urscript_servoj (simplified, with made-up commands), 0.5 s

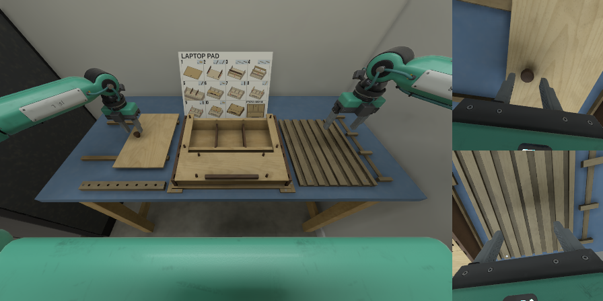R joints 117 68 -114 105 -81 88 36, 540 -417 128, 0 0 -100, -1 -100 0, 90. L joints 91 61 -94 95 -90 87 34, 602 396 51, 0 0 -100, 0 -100 0, 44. Torso joints 585. Base. Head 0 52. Camera 130 0 504, 62 0 -79, 0 -100 0
right: servoj([2.0351, 1.1867, -1.9932, 1.8403, -1.4071, 1.5367, 0.6230])
right: rq_move(47)
left: servoj([1.5829, 1.0605, -1.6355, 1.6617, -1.5662, 1.5141, 0.6021])
left: rq_move(154)
set_torso([0.585])
set_base([0.000, 0.000, 0.0000])
set_head([-0.0013, 0.9013])

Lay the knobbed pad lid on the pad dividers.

left: servoj([1.5361, 1.0543, -1.6469, 1.6531, -1.5929, 1.4646, 0.6018])
